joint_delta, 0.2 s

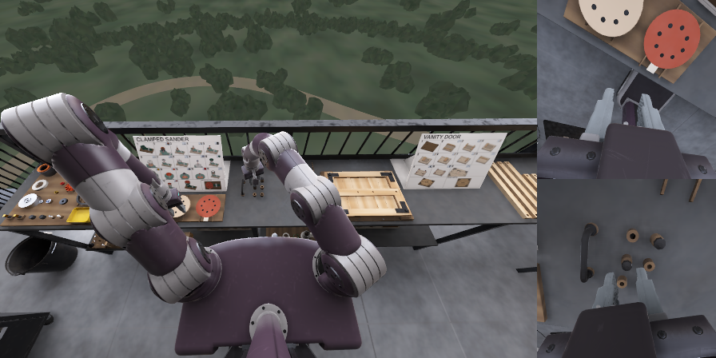R joints -29 70 4 70 0 36 8, 500 61 80, 1 1 -100, 36 -93 0, 27. L joints 35 38 -8 139 0 10 -16, 298 359 191, -1 0 -100, 34 -94 0, 34. Torso joints 789. Base. Camera 12 0 871, 53 -2 -85, -3 -100 0

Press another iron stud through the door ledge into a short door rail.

R500533503475500490504500 B500500500
